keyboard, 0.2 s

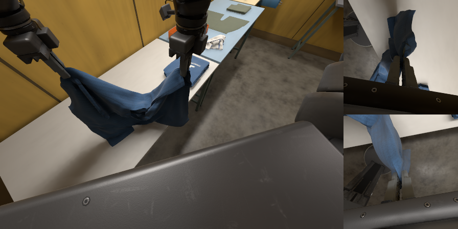R 42 254 310, 0 100 0, 55 0 84, 6. L -339 248 295, 0 100 -1, -36 1 93, 7. Base. Head -15 60. Camera 1492, 0 87 50, 100 0 0

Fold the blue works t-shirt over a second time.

-
